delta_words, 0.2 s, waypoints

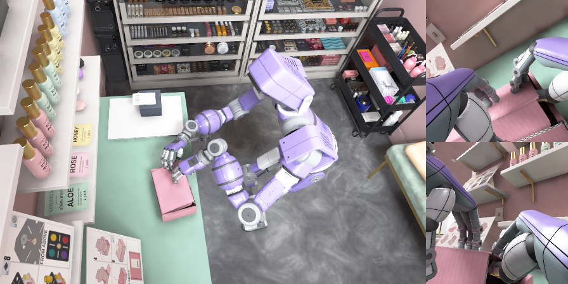R -79 1254 653, -12 47 -88, -59 -74 -32, 4, tips 15 36 124, 21 53 124, 4 58 125, -13 60 120. L -28 1250 618, -20 98 -9, 88 22 42, 66, tips 14 -6 124, 21 -88 125, 4 -88 126, -12 -88 122. Base. Camera 2180, 7 84 54, 100 -8 0

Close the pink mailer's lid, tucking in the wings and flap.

R left 1 down 5 away 2 tipaway 1 tipright 2 open 1t500499500i500502500m500502500r500502500 L down 2 tipaway 0 close 2t500500500i500500500m500503500r499499500
